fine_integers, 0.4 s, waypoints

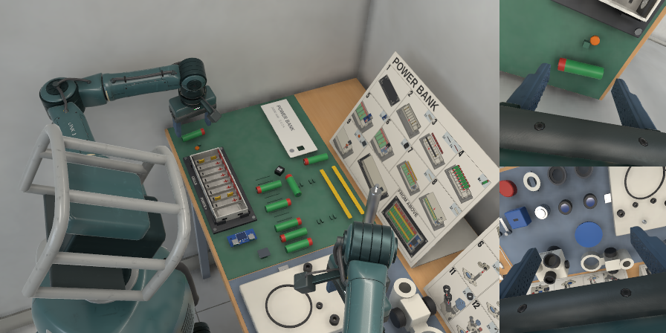R 376 -178 270, 0 0 -100, 0 100 0, 110. L 315 540 56, -2 18 -98, -99 -14 0, 76. Base. Camera 85 -511 1125, 23 61 -76, 93 -36 -1
37634,-17841,27019,1,31415,-2,11000,31548,53988,5574,-22727,19827,2035,7607,0,0,0

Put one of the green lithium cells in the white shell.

37639,-17836,27019,1,31415,-2,11000,31563,55049,2450,-22565,20019,2027,7607,-11,5,0
